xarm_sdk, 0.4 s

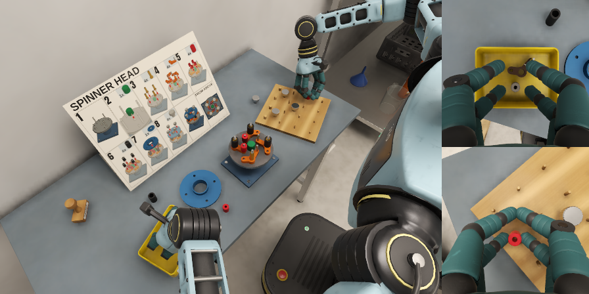R 346 -319 43, -42 26 -87, 52 85 0, 0, tips 19 -5 131, 19 8 131, -19 14 131, -19 -16 131. L 428 335 95, 49 5 -87, 11 -99 0, 24, tips 18 20 131, 19 -20 131, -19 -20 131, -19 20 131. Base. Camera 184 406 739, 36 -44 -82, -82 -57 -5
right.set_servo_cartesian([345.9, -318.7, 42.9, -179.9, -29.3, 148.4])
right.set_gripper_position(0)
right.move_thumb(18.9, -4.6, 130.9)
right.move_index(18.6, 7.8, 130.6)
right.move_middle(-18.6, 13.9, 130.7)
right.move_ring(-18.6, -15.7, 130.9)
left.set_servo_cartesian([428.1, 335.3, 94.8, 179.9, -29.4, 6.4])
left.set_gripper_position(182)
left.move_thumb(18.3, 20.0, 131.1)
left.move_index(18.6, -20.1, 131.3)
left.move_middle(-18.6, -20.5, 131.4)
left.move_ring(-18.6, 20.4, 131.0)
base.move(0.0, 0.0, 0.0)

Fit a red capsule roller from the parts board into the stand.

right.set_servo_cartesian([345.8, -319.0, 54.7, -179.9, -29.3, 148.4])
right.set_gripper_position(2)
right.move_thumb(18.9, -1.7, 129.7)
right.move_index(18.6, 2.9, 129.1)
right.move_middle(-18.6, 9.2, 129.1)
right.move_ring(-18.6, -11.1, 129.4)
left.set_servo_cartesian([428.1, 335.2, 94.8, 179.9, -29.4, 6.4])
left.set_gripper_position(181)
left.move_thumb(18.3, 19.9, 131.2)
left.move_index(18.6, -20.0, 131.3)
left.move_middle(-18.6, -20.8, 131.4)
left.move_ring(-18.6, 20.0, 130.9)
